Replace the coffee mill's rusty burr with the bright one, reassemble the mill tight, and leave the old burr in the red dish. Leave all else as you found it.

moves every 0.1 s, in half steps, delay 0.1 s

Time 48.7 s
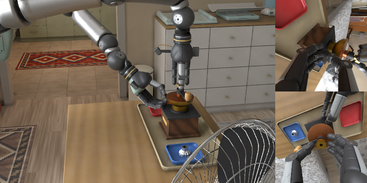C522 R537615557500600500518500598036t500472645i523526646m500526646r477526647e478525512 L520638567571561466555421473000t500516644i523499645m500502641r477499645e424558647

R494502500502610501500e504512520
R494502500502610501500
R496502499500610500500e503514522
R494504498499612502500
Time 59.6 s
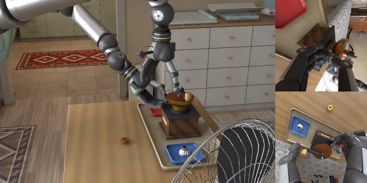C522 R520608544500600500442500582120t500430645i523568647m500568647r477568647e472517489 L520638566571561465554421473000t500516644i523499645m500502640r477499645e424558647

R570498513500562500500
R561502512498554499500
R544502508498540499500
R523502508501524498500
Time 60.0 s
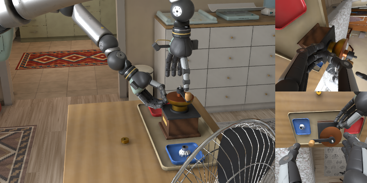C522 R536607547499600500485500599120t500430645i523568647m500568647r477568647e476518503 L520638566571561465555421473000t500516644i523499645m500502640r477499645e424558647

R508502503501512498500
hold
hold
hold
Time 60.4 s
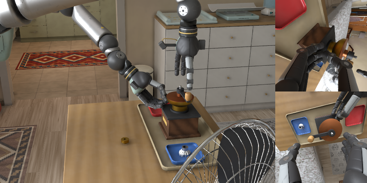C522 R540606547500600500497500600120t500430645i523568647m500568647r477568647e477520507 L520638566571561465555421473000t500516644i523499645m500502640r477499645e424558647

R495510503500496500500
R495520503500494500500
R497532501500492500500
R497540501500492500500
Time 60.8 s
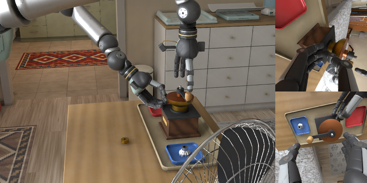C522 R540609548500600500493500600120t500430645i523568647m500568647r477568647e477520507 L520638566571561465554421473000t500516644i523499645m500502640r477499645e424558647

R497544501500494500500
R496542501
R494534500
R494522500
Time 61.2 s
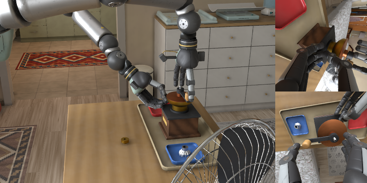C522 R540618548500600500490500599120t500430645i523568647m500568647r477568647e478525508 L520639566571561465555421473000t500516644i523499645m500502640r477499645e424558647

R496512501
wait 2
Rt500502500i500499500m500499500r500499500
Rt500506500i500496500m500496500r500495500
R494502500t500509500i500492500m500492500r500492500
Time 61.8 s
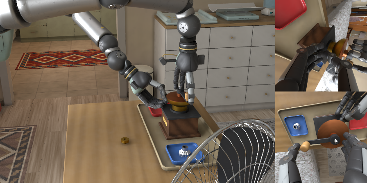C522 R540620548500600500490500599120t500430645i523568647m500568647r477568647e478527508 L520638566571561465554421473000t500516644i523499645m500502640r477499645e424558647

Rt500510500i500490500m500490500r500490500
Rt500509500i500489500m500489500r500490500
Ri500489500m500489500r500489500
Rt500494500i500489500m500489500r500489500
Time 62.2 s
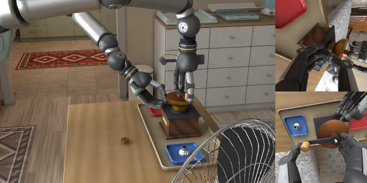C522 R540620548500600500490500599099t500440645i523557647m500557647r477557647e478527508 L520638566571561465554421473000t500516644i523499645m500502640r477499645e424558647

Rt500498501i500501500m500501500r500501500
Rt500505501i500501500m500500501r500502500
Rt500515502i500500501m500499500r500500501
Ri500497500m500496500r500497500
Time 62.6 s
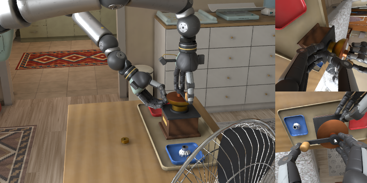C522 R540620548500600500490500599100t500437646i523554647m500555647r477552647e478526508 L520638566571561465554421473000t500516644i523499645m500502640r477499645e424558647

Rt500515500i500491500m500490500r500493500
Ri500489500m500488500
Rr500495500
hold
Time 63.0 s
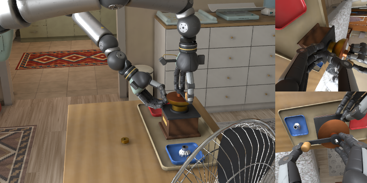C522 R540620548500600500490500599094t500443646i523555647m500555647r477547647e478526507 L520638566571561465555421473000t500516644i523499645m500502640r477499645e424558647

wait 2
R493500502
R493492502
R493480502
R493466502
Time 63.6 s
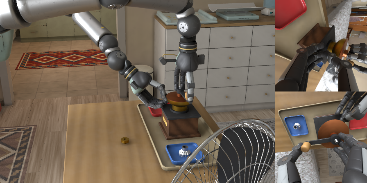C522 R540619548500600500490500599094t500442645i523554647m500554646r477544647e478526508 L520639566571561465555421473000t500516644i523499645m500502640r477499645e424558647

R493458502
R493460502
R493468502
R494482500
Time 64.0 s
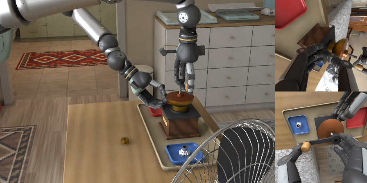C522 R540611548501600500490500599093t500443645i523555647m500554646r477544647e477522507 L520638566571561465555421473000t500516644i523499645m500502640r477499645e424558647

hold
hold
hold
hold
R484502497499496502500
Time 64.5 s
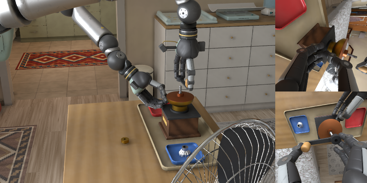C522 R540608548500600500490500599093t500443645i523555647m500554646r477544647e477521508 L520638566571561465554421473000t500516644i523499645m500502640r477499645e424558647

R470502494500492500500
R448502491500486500500e494494468
R427504486500482500500e491494453
R415510484500476500500
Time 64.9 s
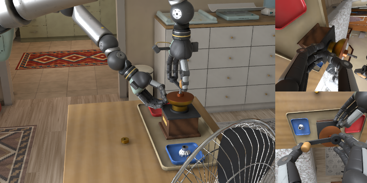C522 R532609547501600500481500598093t500443645i523555647m500554646r477544647e476519501 L520638566571561465555421473000t500516644i523499645m500502640r477499645e424558647

R408518484499474502500
R410528485499472502500
R412538485499472502500
R416550487500472500500
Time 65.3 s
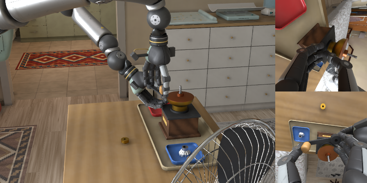C522 R513613543501600500462500593093t500443645i523555647m500554646r477544647e472520486 L520638566571561465554421473000t500516644i523499645m500502640r477499645e424558647

R420558488500472500500e494526473
R424564487499474502500
R424566487499472502500
R424568487499472502500
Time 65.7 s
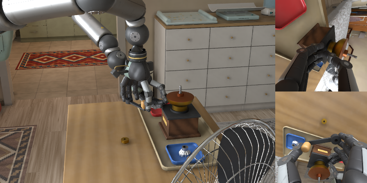C522 R496626539501600500444500583093t500443645i523555647m500554646r477544647e470525478 L520639566571561465554421473000t500516644i523499645m500502640r477499645e424558647

R424568487500472500500
R426566488500474500500e498548482
R426568488500474500500e498554487
R438566490500478500500e499556491
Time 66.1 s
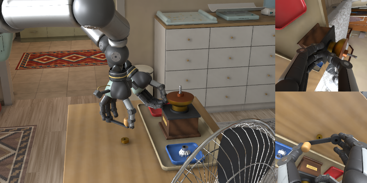C522 R480641536501600500428500569093t500443645i523555647m500554646r477544647e469533473 L520639566571561465554421473000t500516644i523499645m500502640r477499645e424558647

R451566490500482500500e500552494
R472562495500490500500e502540501
R490556499
R497542501
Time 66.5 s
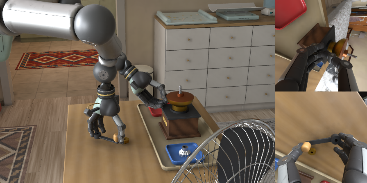C522 R472655534501600500420501561093t500443645i523555647m500554646r477544647e469543473 L520639566571561465554421473000t500516644i523499645m500502640r477499645e424558647

R499526502500500500500t500509501i500492501m500493501
R497512501t500503500i500497500m500498500
Rt500499500i500501500m500501500r500501501
hold
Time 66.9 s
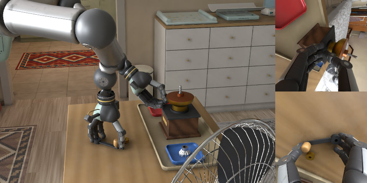C522 R472659535500600501420500560095t500442645i523555647m500555646r477544647e470546474 L520638566571561465554421473000t500516644i523499645m500502640r477499645e424558647

Rt500499500i500501500m500501500r500502500
Ri500501500r500503500
Rt500497500i500503500m500503500r500506501
Rt500494500i500507500m500507500r500513501
Rt500492500i500512500m500510500r500523500
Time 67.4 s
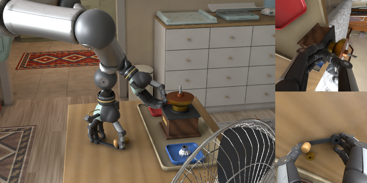C522 R472659535500600501420499560100t500439645i523558646m500557646r477544646e470546473 L520639566571561465554421473000t500516644i523499645m500502640r477499645e424558647

R497508501t500491500i500512500m500511500r500531498
Ri500507500m500507500r500531496
Rt500497500i500501500m500502500r500524494
Rt500498500r500508498
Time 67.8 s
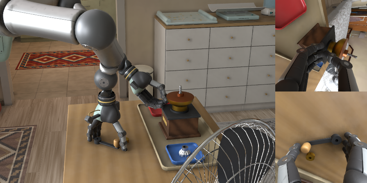C522 R472659535500600501420499561120t500431645i523570646m500568646r477574645e470546473 L520639566571561465554421473000t500516644i523499645m500502640r477499645e424558647

Rt500499500i500498500r500494502
Rr500489503
Rr500490503
Ri500498501
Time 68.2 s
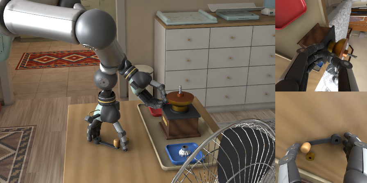C522 R472659535500600501420500561121t500429645i523570646m500568646r477572645e470546474 L520639566571561465554421473000t500516644i523499645m500502640r477499645e424558647

Rt500501501m500499501
hold
R498502499r500498501
R498492499
R497474501t500499500i500501500m500502500r500502500
R503448505498494499500t500498500i500502500m500503500
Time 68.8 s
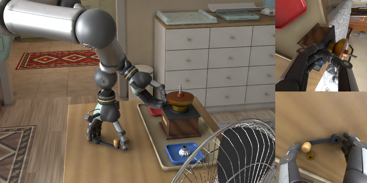C522 R472658534500600500420500560120t500430645i523568647m500568647r477568647e470546474 L520639566571561465554421473000t500516644i523499645m500502640r477499645e424558647

R511430506501486498500
R525428513501466496500t500498500
R540436518501448496500
R552444522501438496500e502468507
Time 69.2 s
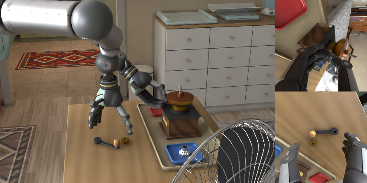C522 R476644536502600501410502544126t500427645i523571647m500571647r477570647e468540471 L520639566571561465554421473000t500516644i523499645m500502640r477499645e424558647

R556448523502434494500e502470507
R556448523502432494500e502474507
R554448522502432494500e502478507
R554448522504434495500e503478511
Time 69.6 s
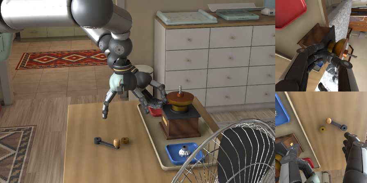C522 R489632541505600505400505496126t500427645i523571647m500571647r477570647e468532472 L520639566571561465554421473000t500516644i523499645m500502640r477499645e424558647

R557448524504432495500
R556450523502432494500
R556450523503432492500
R556454523504434493500
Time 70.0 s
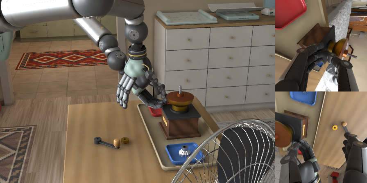C522 R501620546505599510415509448126t500427645i523571647m500571647r477571647e469527475 L520639566571561465554421473000t500516644i523499645m500502640r477499645e424558647

R560458522504432495500
R561468525502432494500e518478548
R565476526503432492500e519482555
R567486527504434493500e523490565
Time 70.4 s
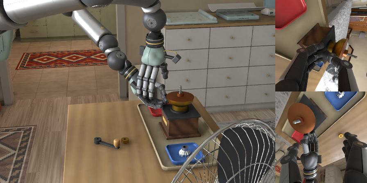C522 R515612551503599514452514413126t500427645i523571647m500571647r477571647e470521481 L520639566571561465555421473000t500516644i523499645m500502640r477499645e424558647

R569494527504432495500
R569496527502434494500
R559500524503444492500e525516582
R542502518502458494500e520524566
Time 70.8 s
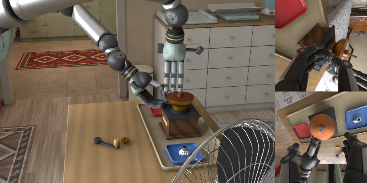C522 R531610557498599517500517401126t500427645i523571647m500571647r477571647e474518495 L520639566571561465555421473000t500516644i523499645m500502640r477499645e424558647

R522502510501474496500
R507500504501488498500
hold
R496502501500500500500
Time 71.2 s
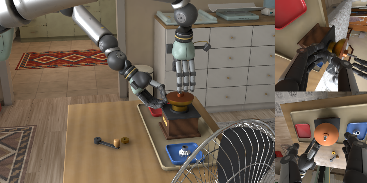C522 R536610559497598518517518403126t500427645i523571647m500571647r477571647e476519502 L520639566571561465554421473000t500516644i523499645m500502640r477499645e424558647

hold
R496504501
R496514499
R496524499
R496540499
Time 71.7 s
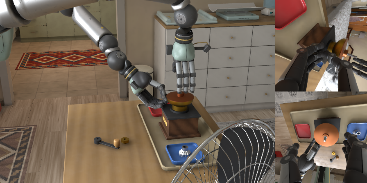C522 R536612559497598518517518403126t500427645i523571647m500571647r477571647e476520503 L520639566571561465554421473000t500516644i523499645m500502640r477499645e424558647

R496554499
R496554499
R498550499500498500500
R496548501
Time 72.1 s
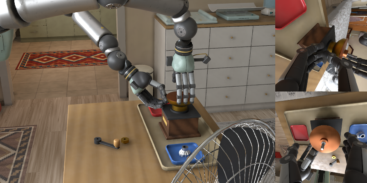C522 R536622559497598518517518403126t500427645i523571647m500571647r477571647e478525503 L520639566571561465554421473000t500516644i523499645m500502640r477499645e424558647

R496546501
R496536501
R496528501
R496514499
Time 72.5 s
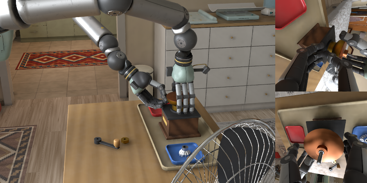C522 R536631559497598518518518403126t500427645i523571647m500571647r477571647e479530504 L520639566571561465554421473000t500516644i523499645m500502640r477499645e424558647

hold
hold
Rt500502500i500499500m500499500r500498500
R496502501t500505500i500495500m500495500r500495500
Rt500508500i500492500m500492500r500492500
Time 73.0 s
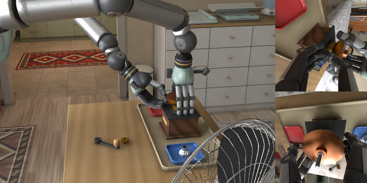C522 R536632559497598518518518403124t500428645i523570647m500570647r477569647e479531504 L520639566571561465554421473000t500516644i523499645m500502640r477499645e424558647

Rt500510500i500490500m500490500r500490500
Rt500510500i500490500m500490500r500489500
Rt500508500i500489500m500489500r500489500
Rt500506500i500489500m500489500r500489500
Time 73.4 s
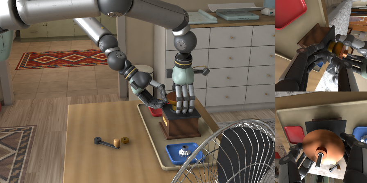C522 R536632559497598518518518403102t500439646i523558647m500558647r477557647e479531504 L520639566571561465554421473000t500516644i523499645m500502640r477499645e424558647

Rt500506500i500489500m500489500r500489500
Rt500507499i500489500m500489500r500488500
Rt500508499i500489500m500503500r500488500
Rt500503500i500489500r500489500
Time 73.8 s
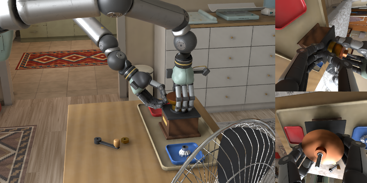C522 R536632559497598518518518403085t500445645i523545647m500548647r477544647e479531504 L520639566571561465554421473000t500516644i523499645m500502640r477499645e424558647

Rt500508501i500497500m500493500r500497500
Rt500522499i500493499m500483499r500492499
Rt500535496i500488498m500478498r500487498
Rt500533496i500487498m500484499
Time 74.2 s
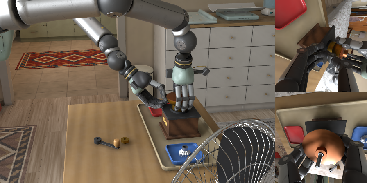C522 R536632559497598518518518403082t500447645i523540647m500547646r477539646e479531504 L520639566571561465554421473000t500516644i523499645m500502640r477499645e424558647

Rt500538493i500482497m500479498r500482497
Rm500480499
Rt500537494i500483498
hold
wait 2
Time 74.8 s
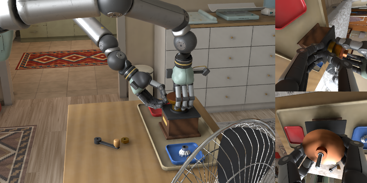C522 R536632559497598518518518403078t500449645i523537645m500544645r477536645e479531504 L520639566571561465554421473000t500516644i523499645m500502640r477499645e424558647

R496500501
R496490501
R496478501
R496464501
R496450501
R496434501
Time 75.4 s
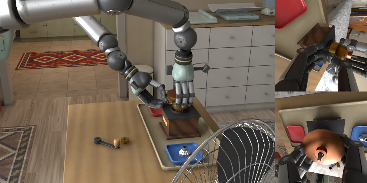C522 R536628559497598518518518403078t500449645i523537645m500544645r477536645e478529503 L520639566571561465555421473000t500516644i523499645m500502640r477499645e424558647

R496426501
R496424501
R496428501
R494446500
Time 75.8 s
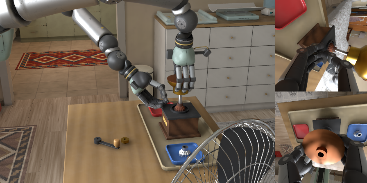C522 R536613559497598518518518403078t500449645i523537645m500544645r477536645e477521502 L520639566571561465554421473000t500516644i523499645m500502640r477499645e424558647

R494466500
R494486500
R496496501
hold
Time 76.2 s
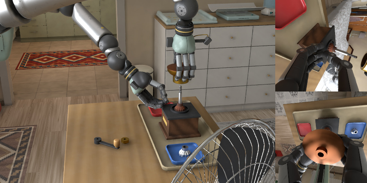C522 R536604559497598518518518403078t500449645i523537645m500544645r477536645e475517502 L520639566571561465554421473000t500516644i523499645m500502640r477499645e424558647

hold
R489500490
R480500478
R465500459
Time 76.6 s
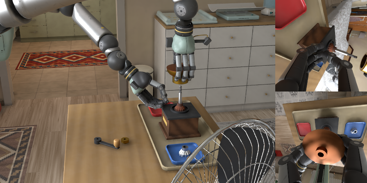C522 R535604557497598518518518403078t500449645i523537645m500544645r477536645e475517501 L520639566571561465554421473000t500516644i523499645m500502640r477499645e424558647

R452500442
R440502427
R438506422
R441516425 L495504503
